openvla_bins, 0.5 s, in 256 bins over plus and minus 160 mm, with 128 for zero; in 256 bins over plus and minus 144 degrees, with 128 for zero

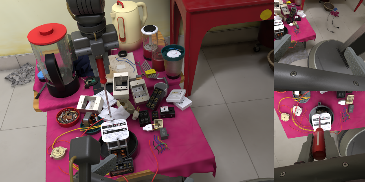R -97 -57 843, 9 75 65, 96 -23 14, 20. L 14 120 439, 43 -17 89, 90 18 -40, 110. Camera 808, -9 -75 -66

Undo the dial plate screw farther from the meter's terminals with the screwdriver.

132 129 127 133 168 163 0 128 128 128 128 128 128 255
